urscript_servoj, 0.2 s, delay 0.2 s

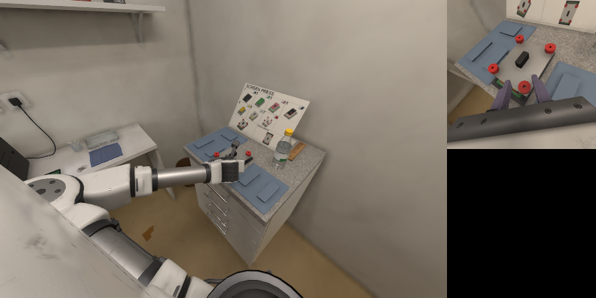R joints -98 105 99 137 142 56 -86, 683 234 81, 73 30 -61, 38 -93 0, 42. Torso joints 624. Base. Camera 245 39 556, 68 36 -64, 46 -89 0
servoj([-1.7122, 1.8348, 1.7314, 2.3981, 2.4724, 0.9705, -1.4966])
rq_move(157)
set_torso([0.624])
set_base([0.000, 0.000, 0.0000])

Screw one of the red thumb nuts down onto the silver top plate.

servoj([-1.4575, 1.8926, 1.6420, 2.2215, 2.0029, 1.4365, -1.8220])
rq_move(170)
set_base([0.000, 0.000, -0.0001])
